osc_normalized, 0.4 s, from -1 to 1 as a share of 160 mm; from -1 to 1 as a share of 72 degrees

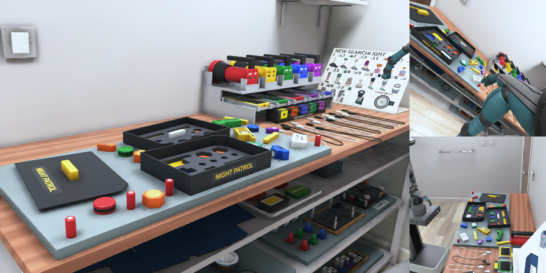R 319 -231 262, 0 0 -100, 100 2 0, 81, tips 12 -25 95, 18 101 97, 3 102 98. Base. Camera -103 548 360, 81 -52 -29, -53 -85 4

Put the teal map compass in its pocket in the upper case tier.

[0.271, 0.431, -0.461, -0.001, -0.001, 0.162, -1.00, 0.000, 0.032, 0.012, 0.000, -0.096, 0.033, 0.001, -0.090, 0.027, 0.000, 0.000, 0.000]
